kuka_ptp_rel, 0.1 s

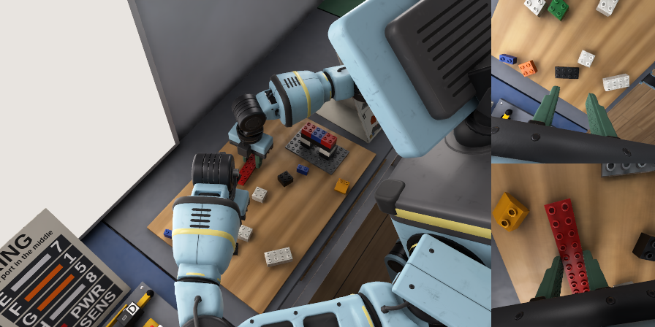R joints 105 -2 -84 55 73 -86 140, 588 27 751, 0 0 -100, -99 -11 0, 31. L joints 120 54 -86 112 -89 93 -9, 480 262 882, -1 0 -100, -92 -40 1, 41. Torso joints 346. Base. Camera 153 535 1741, 37 -41 -83, -79 -61 -6

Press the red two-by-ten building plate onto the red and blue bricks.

R: PTP_REL {A1 0.83, A2 1.90, A3 -0.32, A4 3.72, A5 0.92, A6 -0.75, A7 -1.04}
R: GRIP(0.5)
L: PTP_REL {A1 -0.07, A2 -0.01, A3 -0.03, A4 -0.02, A5 -0.04, A6 -0.05, A7 -0.02}
